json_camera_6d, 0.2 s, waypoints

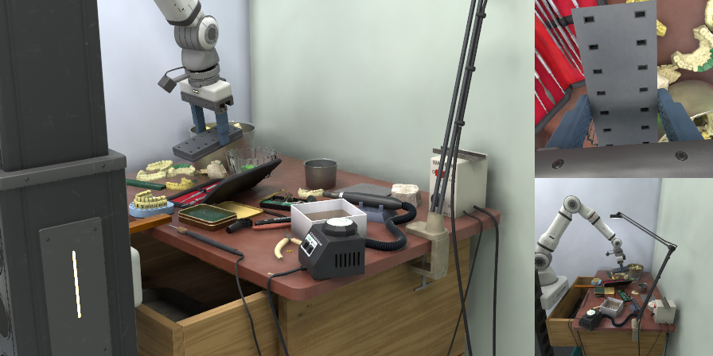R -114 -91 1659, 11 87 48, -70 -28 66, 62. Base. Camera 469, -2 -96 -27
{"arm": {"position": [-0.114, -0.091, 1.659], "rotation": [-0.705, 0.407, -0.581, -0.701, -0.277, 0.657], "gripper": 0.062}, "base": [0.000, 0.000, 0.000]}

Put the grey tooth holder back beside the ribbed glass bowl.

{"arm": {"position": [-0.091, -0.096, 1.656], "rotation": [-0.840, 0.392, -0.374, -0.518, -0.380, 0.766], "gripper": 0.051}, "base": [0.000, 0.000, 0.000]}
